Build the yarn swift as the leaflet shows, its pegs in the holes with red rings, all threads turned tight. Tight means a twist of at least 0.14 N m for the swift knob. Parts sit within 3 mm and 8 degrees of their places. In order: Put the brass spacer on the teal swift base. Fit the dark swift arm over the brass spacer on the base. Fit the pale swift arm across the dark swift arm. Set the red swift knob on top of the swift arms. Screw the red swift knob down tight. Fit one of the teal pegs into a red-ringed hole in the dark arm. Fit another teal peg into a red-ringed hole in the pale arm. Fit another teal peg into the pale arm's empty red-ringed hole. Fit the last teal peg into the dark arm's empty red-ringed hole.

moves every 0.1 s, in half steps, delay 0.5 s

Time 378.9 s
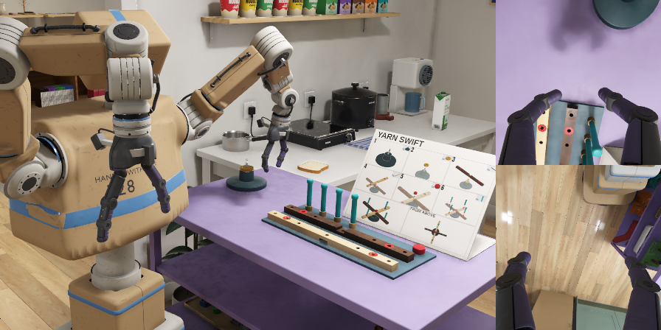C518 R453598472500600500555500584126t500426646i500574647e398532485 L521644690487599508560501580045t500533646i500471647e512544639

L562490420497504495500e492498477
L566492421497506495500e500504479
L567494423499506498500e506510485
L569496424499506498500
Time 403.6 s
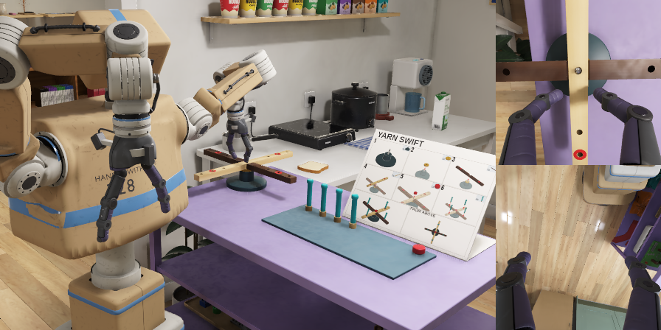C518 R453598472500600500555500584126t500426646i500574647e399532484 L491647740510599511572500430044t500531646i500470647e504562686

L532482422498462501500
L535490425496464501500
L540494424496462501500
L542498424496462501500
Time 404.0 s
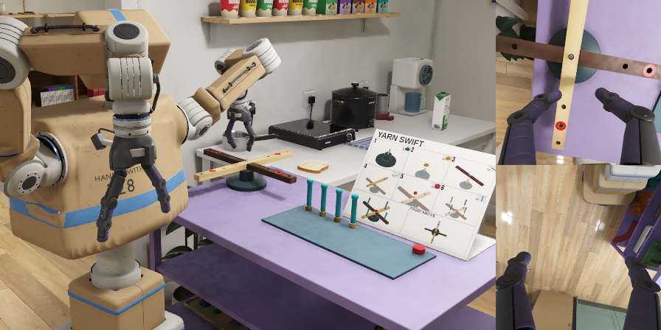C518 R453598472500600500555500584126t500426646i500574647e399532485 L494636728507599512588500453046t500531646i500469647e508553673

L544502425496462499500
L548506426496462499500
L549506429496462499500
L552508432496464499500
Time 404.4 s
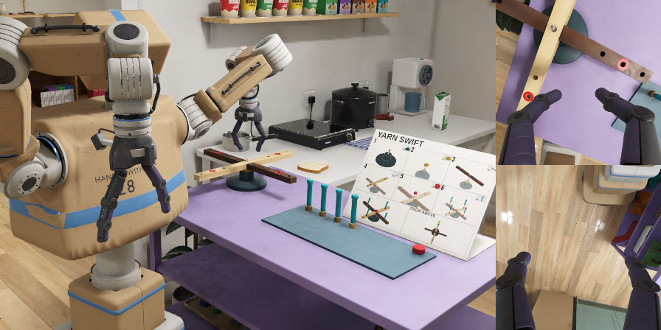C518 R453598472500600500555500584126t500426646i500574647e399532485 L503635711502599512598500479046t500531646i500469647e515550655

L554510434496464499500
L547508443498468499500
L538506452498474499500
L525504470498482499500
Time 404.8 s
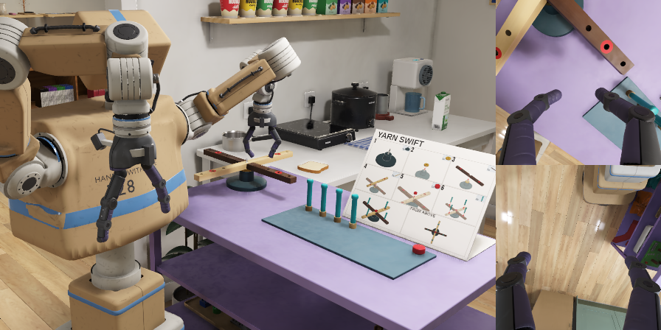C518 R453598472500600500555500584126t500426646i500574647e398532485 L512636697500599511600500504046t500531646i500469647e518552638

hold
L501498498
hold
hold
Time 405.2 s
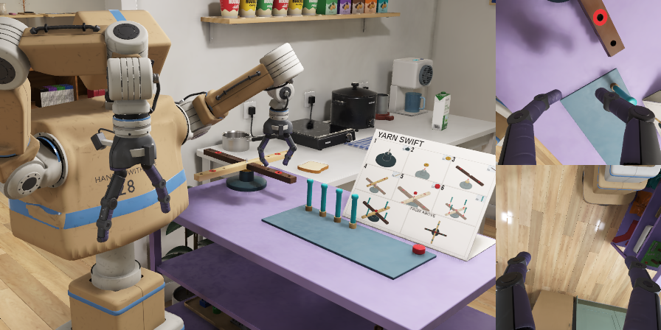C518 R453598472500600500555500584126t500426646i500574647e398532485 L523639685497600509597500526046t500531646i500469647e519554627

B502500500
B507498500
B515496500
B522495500
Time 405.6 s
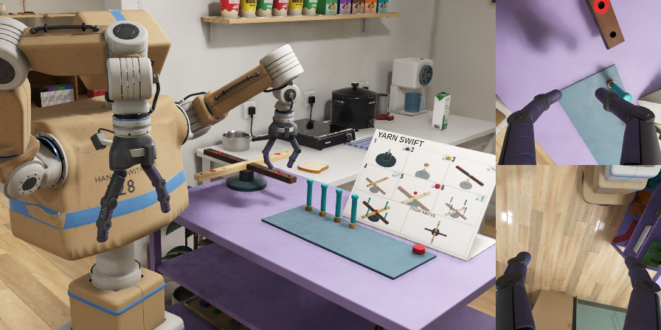C518 R453598472500600500555500584126t500426646i500574647e398532485 L524639683497600508595501530046t500531646i500469647e519554626

B529493500
B535492500
B540490501
B543490501
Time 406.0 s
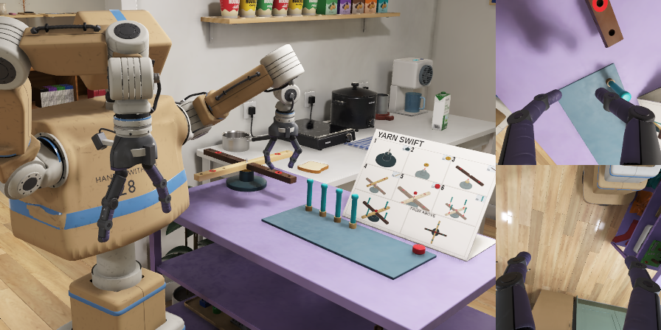C518 R455598470500600500555500584126t500426646i500574647e401532482 L526639681497600508595500530046t500531646i500469647e521554623

B545489500
B545489500
B542490501
B541491501
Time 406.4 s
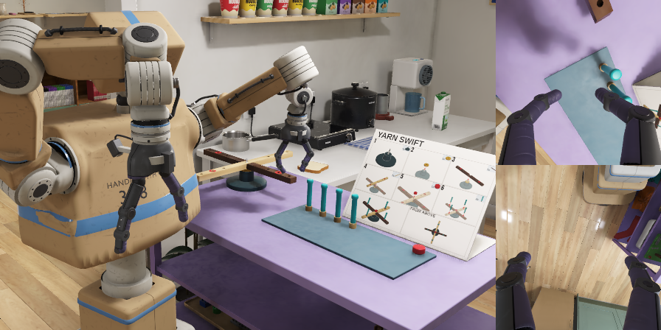C518 R465598459500600500555500584126t500426646i500574647e411532472 L537639670497600508595500530046t500531646i500469647e531554613

B537491500
B532492500
B525494500
B518496500
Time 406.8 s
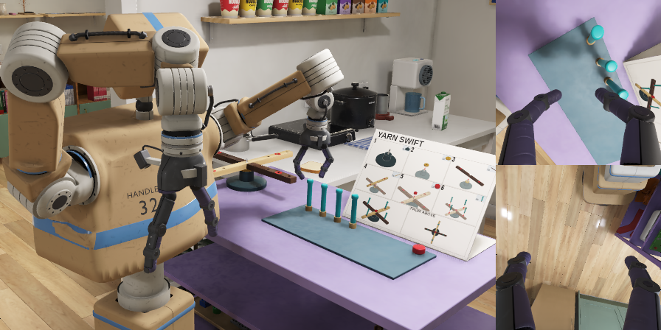C518 R479598445500600500554500584126t500426646i500574647e424532458 L550639657497600508595500530046t500531646i500469647e544554599

B509498500
hold
hold
hold
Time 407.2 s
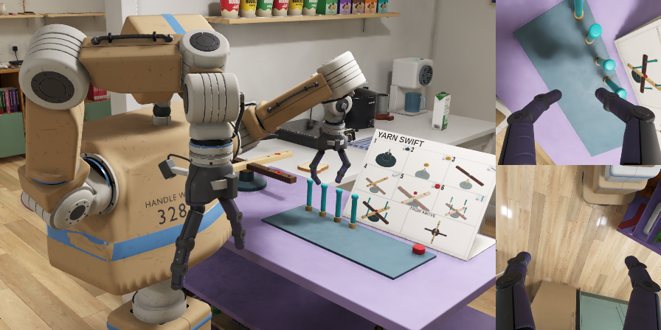C518 R489598434500600500554500584126t500426646i500574647e434532448 L560639645497600509595500530046t500531646i500469647e554554589

hold
hold
hold
hold
